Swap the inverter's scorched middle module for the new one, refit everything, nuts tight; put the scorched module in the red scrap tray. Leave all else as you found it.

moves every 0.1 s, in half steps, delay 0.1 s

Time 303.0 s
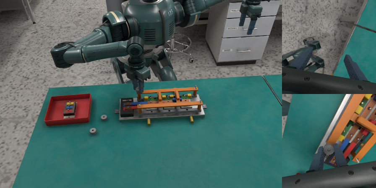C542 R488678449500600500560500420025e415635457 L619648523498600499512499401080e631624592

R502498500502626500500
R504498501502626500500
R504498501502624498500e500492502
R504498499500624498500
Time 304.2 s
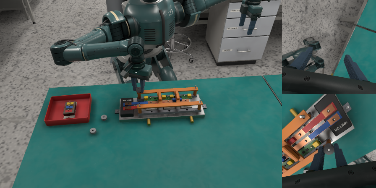C542 R488678449499600500411499546025e415632458 L619648523498600499512499401080e631624592

R500498498500618500500
R500498498500574500500
R500498498500522500510
R500498498498456500507
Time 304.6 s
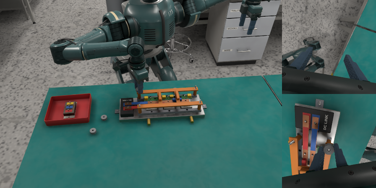C542 R489678449500600500458499591025e415631458 L619648523498600499512499401080e631624592

R500498500500404500500e498500500
R500500502500380500500
R500500500500376500500
R500502500500374500500
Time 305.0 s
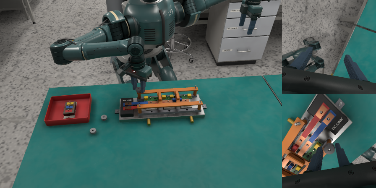C542 R489678449500600500411500547032e415631458 L619648523498600499512499401080e631624592

R500500500500374500500e498504500
R500500500500376500500
R500500500500376500500
R500500500500376500500e498502500
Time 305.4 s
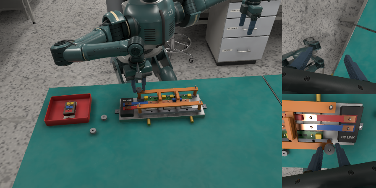C542 R489678449500600500409500460032e415633457 L619648523498600499512499401080e631624592

R500500500500374498500
R500500500500376498500
R498502500500376500500
R500500500498376500500e500500500
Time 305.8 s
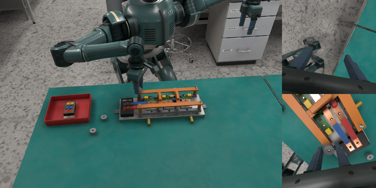C542 R489678449500600500475500403032e415634457 L619648523498600499512499401080e631624592

R500500500498376500500
R500498500500374500500
R500500500500376500500
R500500500500376500500
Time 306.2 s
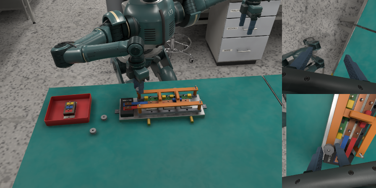C542 R489678449500600500560500420032e415635457 L619648523498600499512499401080e631624592

R500500500500376500500e500500500
R500500500500376500500
R500500500500376500500
R500500500500374500500
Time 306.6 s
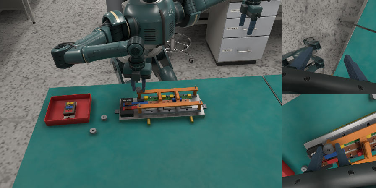C542 R489678449500600500600500496032e415635457 L619648523498600499512499401080e631624592

R500500500500374500500e500498500
R500500500500376500500
R500500500498384500500
R500502500500426500500
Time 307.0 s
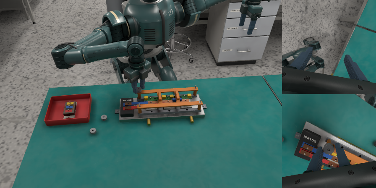C542 R489678449500600500565500576032e415636457 L619648523498600499512499401080e631624592

R500500500500470500500
hold
hold
R500500500500552500488
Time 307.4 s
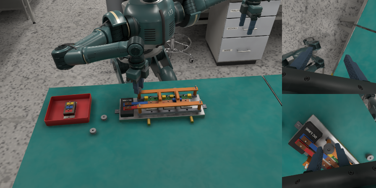C542 R489678449500600500546500589032e415637457 L619648523498600499512499401080e631624592

R500500500500600500500
R500500500500624500500e498494502
R500500500500624500500
R500500502500624500500
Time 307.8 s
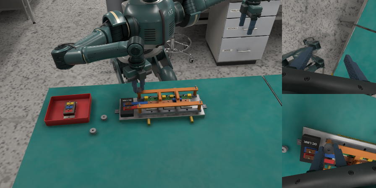C542 R488678449500600500592500540023e415636457 L619648523498600499512499401080e631624592

R502500502502624500495
R502500502502624500500e498490502
R502500502500624498500
R502500500500626498500
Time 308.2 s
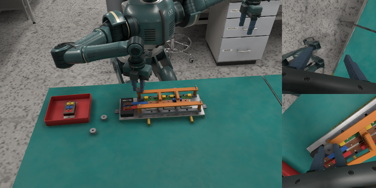C542 R488678449499600500588500453023e415635457 L619648523498600499512499401080e631624592

R502500500500626498500
R502500500500624498500
R504500501500624498500e500492502
R504500501500624498500
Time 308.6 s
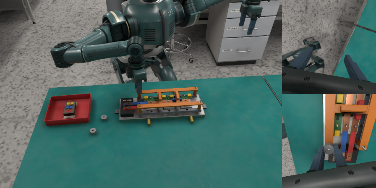C542 R488678449499600500529500404023e415635457 L619648523498600499512499401080e631624592

R504500501500626498500
R504500499500626498500
R504500499500626498500e500490502
R502500498500626498500
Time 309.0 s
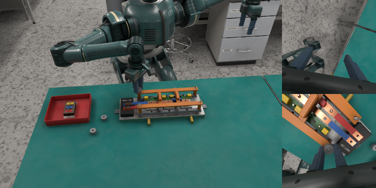C542 R488678449499600500435499424023e415634457 L619648524498600499512499401080e631624592

R502500498500624498500
R502500498500624498500
R502500498500624498500
R502500498500626500500e498492502
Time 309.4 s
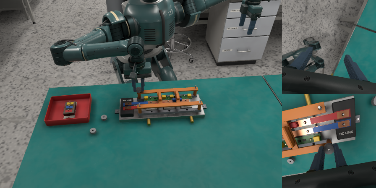C542 R488678450499600500400499504023e415632458 L619648523498600499512499401080e631624592

R502500498500624500500
R500500498500626500500
R500498498500618500500
R500498498500576500500
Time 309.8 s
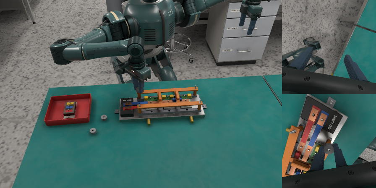C542 R489678449500600500441500581023e415631458 L619648523498600499512499401080e631624592

R500498498500528500514
hold
R500500500
hold
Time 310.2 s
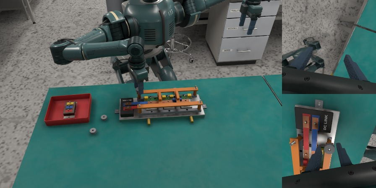C542 R489678449500600500460500592037e415631458 L619648523498600499512499401080e631624592

R500502502500500500500
hold
R500500500
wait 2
R500484500
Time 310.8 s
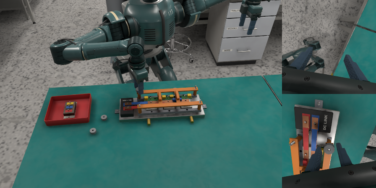C542 R489678449500600500460500592037e415631458 L619648523498600499512499401080e631624592

R504466503500496500500
R519458509500474500500e519476493
R534460513500446500500e535472485
R548474519500420500500e546478479
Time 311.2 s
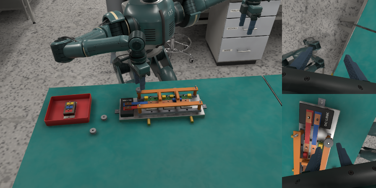C542 R491671450500600500449500586037e416629457 L619648523498600499512499401080e631624592

R553488522500406500500e550488475
R553502522500400500500e548494477
R549506522500398500500e550498479
R547510521500398500500e545502481
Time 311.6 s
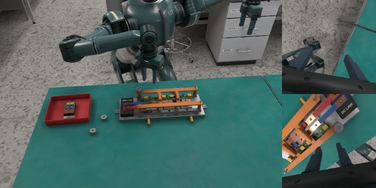C542 R502669455499600500406499535037e427625452 L619648523498600499512499401080e631624592

R546510519500398498500e545504483
R544512519500398498500e545506485
R542512518500398500500e543506486
R542514518500398500500
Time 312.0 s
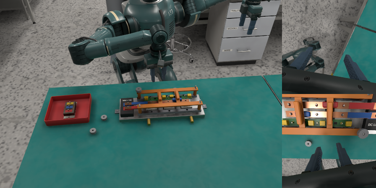C542 R511671459500600500407500463037e437626449 L619648523498600499512499401080e631624592

R544514519500398498500
R544518519500398498500
R546520519500398500500
R546526519498398500500
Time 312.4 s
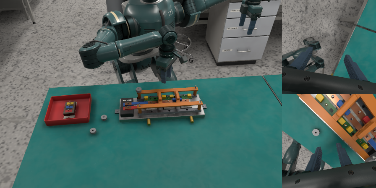C542 R520675463500600500456500410037e447629446 L619648523498600499512499401080e631624592

R546532519500398498500e549514495
R542546517500410498500e545520497
R536556514500424498500
R521556509500454500500
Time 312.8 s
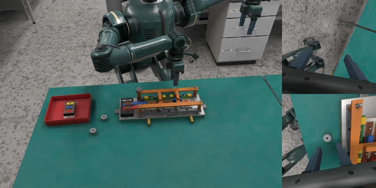C542 R530683467500600500523500403037e457632445 L619648523498600499512499401080e631624592

R508544503500482500500
R500524500
hold
R500500500
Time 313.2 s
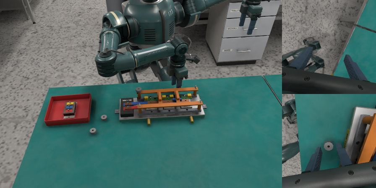C542 R531690467500600500537500407037e460638444 L619648523498600499512499401080e631624592

hold
R500500500
R498506500
R498512502
R498520502
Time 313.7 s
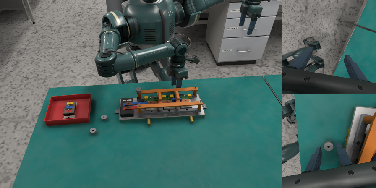C542 R531691467500600500537500407037e460638444 L619648523498600499512499401080e631624592

R498524500
R498522500
R500516500
R500508500
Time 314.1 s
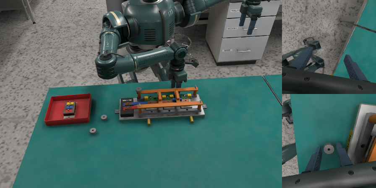C542 R531696468500600500537500407037e460640444 L619648523498600499512499401080e631624592

hold
hold
R500500500500500500481
hold
hold
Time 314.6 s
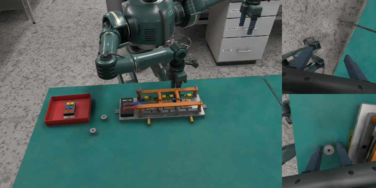C542 R531696468500600500537500407034e460641444 L619648523498600499512499401080e631624592

hold
hold
hold
R500500500500500500490
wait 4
R500482500
R500460500
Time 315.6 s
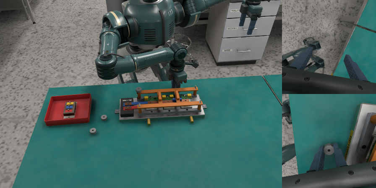C542 R531696467500600500537500407024e460641444 L619648523498600499512499401080e631624592

R503434496500496500500
R505418491500488500500
R517416468500456500500
R529424446500424500500
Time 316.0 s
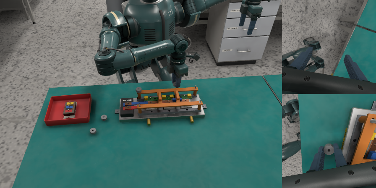C542 R531684467500600500540500408024e460635444 L619648523498600499512499401080e631624592

R537442433500404500500
R539456429498396500500
R541466429498392500500
R541472427498392498500e537486508
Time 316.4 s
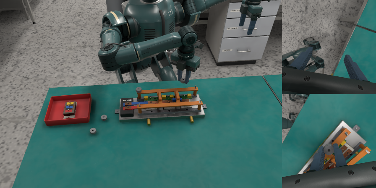C542 R538671454500600500586500450024e466631445 L619648523498600499512499401080e631624592

R542480423498394498500
R542486421498398500500
R539504429498414500500
R531522440498432500500
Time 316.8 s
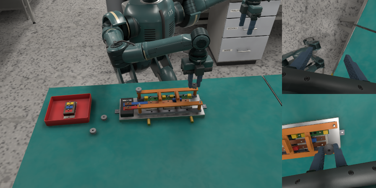C542 R547666438500600501597500522024e475629447 L619648523498600499512499401080e631624592

R520532463498460500500
R511530483
R503518496
hold
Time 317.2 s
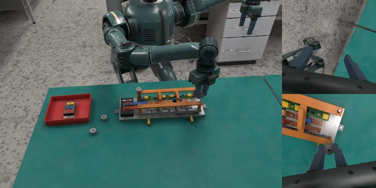C542 R552671430500600500585500552024e481632449 L619648523498600499512499401080e631624592

hold
hold
R500502500
R500504500
R500506500
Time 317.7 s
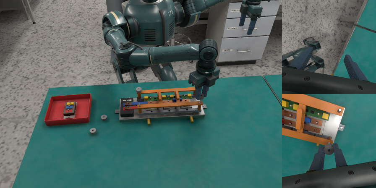C542 R552672430500600500586500552024e481632448 L619648523498600499512499401080e631624592

R500506500
R500506500500494498500
R500508500500484498500
R500508500500472500500
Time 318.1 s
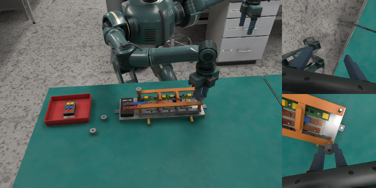C542 R552674429501600500584499554024e480633448 L619648523498600499512499401080e631624592

R500510500500464502500
R500510500500462500500
R500514500500462500500
R500510500500470500500
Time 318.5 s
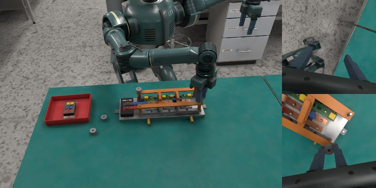C542 R552676429500600500568500574024e480634448 L619648523498600499512499401080e631624592

R500508500500484500500
R500508500
hold
hold
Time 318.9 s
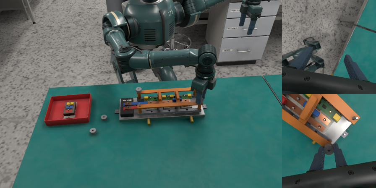C542 R551677430500600500559500580024e480635448 L619648523498600499512499401080e631624592

R500502500500550500505
R500502500500600500500
R500502500500622500500
R500500500500624500500
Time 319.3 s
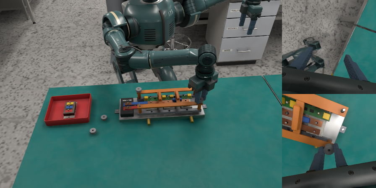C542 R551677430500600500589500546024e480635448 L619648523498600499512499401080e631624592

R500500500502624500500
R500500500502624500500
R500500500502626500500
R500500500500624500500
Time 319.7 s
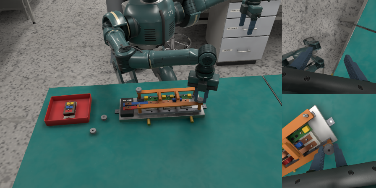C542 R552677430500600500592500460024e480635448 L619648523498600499512499401080e631624592

R500500500502624500500
R500500500502624500500
R500500500502626500500
R500500500502624502500
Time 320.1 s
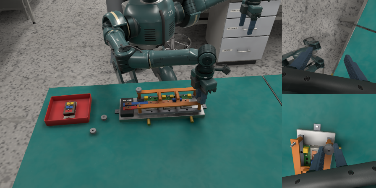C542 R552677430501600500526500403024e480634448 L619648523498600499512499401080e631624592

R500500500502624502500
R500500500502624502500
R500500500502626500500
R500500500502626500500
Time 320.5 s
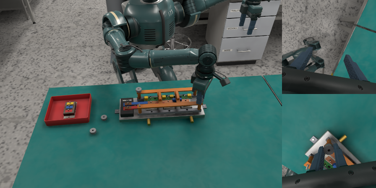C542 R552677430500600500441500419024e480634448 L619648523498600499512499401080e631624592

R500500500502626500500
R500500500502624500500
R500500500502624500500
R500500500502624500500
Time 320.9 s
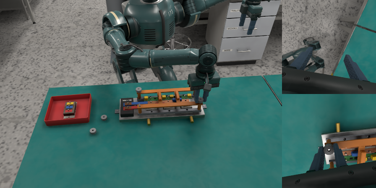C542 R552678430499600500401499485024e480633448 L619648523498600499512499401080e631624592

R500500500502624500500
R500500500500626500500
R500500500500626500500
R500500500500616500500
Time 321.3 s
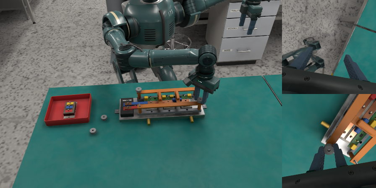C542 R551678430500600501435500576024e480633448 L619648523498600499512499401080e631624592

R500500500500574500500
R500500500500522500510
R500500500500456500508
R500500500500406500500
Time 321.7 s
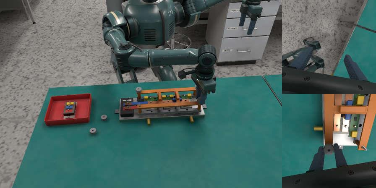C542 R551678430500600500472500596025e479633448 L619648523498600499512499401080e631624592

R500500500498382500500
R500500500498376500500
R500500500498374500500
R500500500500374500500
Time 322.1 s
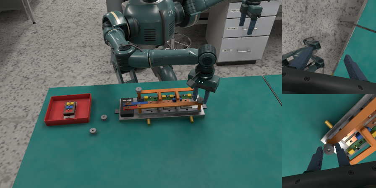C542 R551677430500600500408500540032e480633448 L619648523498600499512499401080e631624592

R500500500500376500500
R500500500500376500500
R500500500500376500500
R500500500498376500500
